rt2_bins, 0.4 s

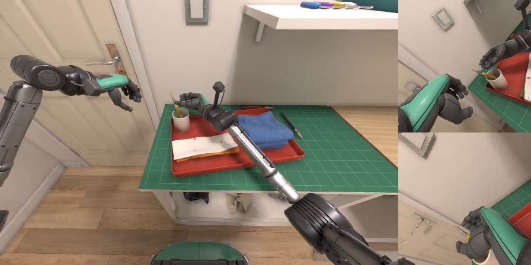R 638 77 150, 26 96 -10, 95 -27 -16, 38, tips 14 21 124, 21 73 126, 4 74 126, -13 73 122, -28 75 109. L 559 230 187, 24 -11 -96, -88 40 -26, 27, tips 15 -26 124, 21 -68 125, 4 -68 125, -13 -68 122, -27 -70 109. Base. Head 0 36. Camera 170 0 456, 68 0 -73, 0 -100 0

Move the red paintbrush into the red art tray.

0 121 105 133 128 128 128 155 128 128 128 128 128 128 128 128 128 128 128 128 128 128 128 128 128 128 128 128 128 183 128 128 128 128 128 128 128 128 128 128 128 128 128 128 128 128 128 128 128 128
